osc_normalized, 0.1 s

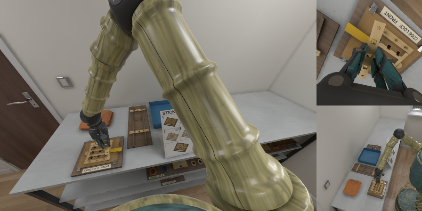R 585 186 935, 0 0 -100, -22 98 0, 21. Base. Camera 134 -23 1501, 77 -21 -60, -27 -96 0

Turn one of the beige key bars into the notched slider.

[0.001, 0.079, -0.008, 0.005, -0.002, -0.111, 1.00, 0.000, 0.000, 0.000]
